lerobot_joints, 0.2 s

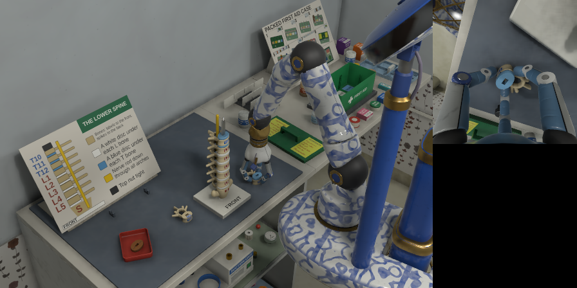R joints 18 27 2 129 -3 25 -2, 397 -96 832, -1 0 -100, 98 -19 -1, 35, tips 0 -25 146, 23 13 147, -22 12 147. Torso joints 521. Base. Camera -268 1214 2102, 43 -67 -61, -85 -53 -1
{"j1.pos": 17.7, "j2.pos": 27.2, "j3.pos": 2.1, "j4.pos": 128.7, "j5.pos": -2.7, "j6.pos": 24.5, "j7.pos": -2.4, "grip.pos": 25, "thumb_x.pos": 0.0, "thumb_y.pos": -25.0, "thumb_z.pos": 146.4, "index_x.pos": 22.7, "index_y.pos": 12.9, "index_z.pos": 146.7, "middle_x.pos": -21.7, "middle_y.pos": 12.5, "middle_z.pos": 147.1, "t1.pos": 520.7, "forward.pos": 0.0, "left.pos": 0.0, "turn_left.pos": 0.0}

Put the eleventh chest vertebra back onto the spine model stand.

{"j1.pos": 17.6, "j2.pos": 27.2, "j3.pos": 2.1, "j4.pos": 128.7, "j5.pos": -2.7, "j6.pos": 24.4, "j7.pos": -2.3, "grip.pos": 19, "thumb_x.pos": 0.0, "thumb_y.pos": -20.0, "thumb_z.pos": 146.4, "index_x.pos": 17.7, "index_y.pos": 9.9, "index_z.pos": 146.7, "middle_x.pos": -20.7, "middle_y.pos": 12.5, "middle_z.pos": 146.1, "t1.pos": 520.7, "forward.pos": 0.1, "left.pos": 0.0, "turn_left.pos": 0.0}
